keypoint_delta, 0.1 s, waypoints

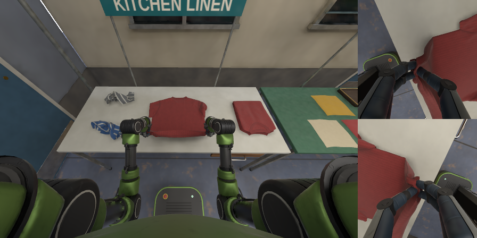R 194 701 384, 4 99 13, 42 10 -90, 0, tips 0 -8 144, 12 4 147, -12 6 145. L -206 702 384, -4 99 12, 41 -10 91, 0, tips 0 5 144, 12 -9 147, -12 -10 145. Base. Head 0 55. Camera 1672, 0 82 57, 100 0 0

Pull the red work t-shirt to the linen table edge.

R500497494500501501500501501t500531479i500474485m500478488 L500498493500499503500499503t500471480i500527486m500520490 E500499
